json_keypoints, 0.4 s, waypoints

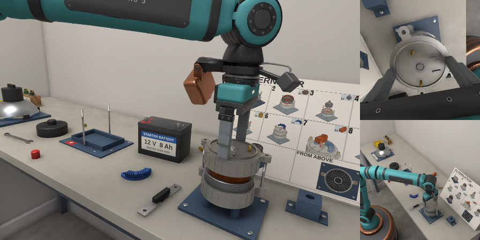R 597 -380 151, 1 0 -100, -98 -21 -1, 96. Base. Camera 214 -583 318, 71 65 -29, 69 -72 5
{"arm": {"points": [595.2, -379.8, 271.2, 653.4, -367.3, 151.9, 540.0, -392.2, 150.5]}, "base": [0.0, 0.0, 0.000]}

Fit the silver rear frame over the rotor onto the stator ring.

{"arm": {"points": [595.2, -380.4, 243.2, 648.0, -368.4, 123.7, 544.4, -391.2, 122.8]}}
